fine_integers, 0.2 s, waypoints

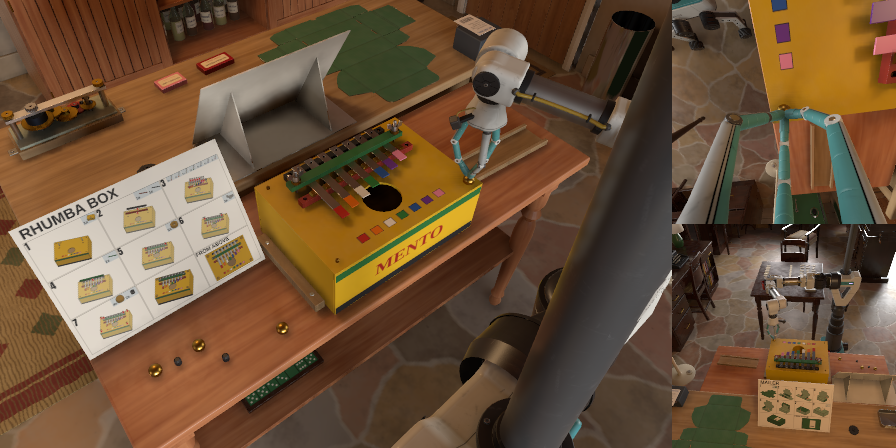R 438 -554 939, 0 0 -100, 74 -67 0, 0, tips 0 -4 200, 5 4 200, -5 4 200. Base. Camera -12 245 1759, 49 -44 -76, -66 -75 0
43750,-55408,93943,28677,12797,34,0,0,-398,20002,512,375,20010,-517,381,19977,0,0,0

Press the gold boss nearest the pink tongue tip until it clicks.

43750,-55408,92443,28664,12745,-61,0,0,702,19502,-788,-425,19410,683,-419,19377,-2,39,1
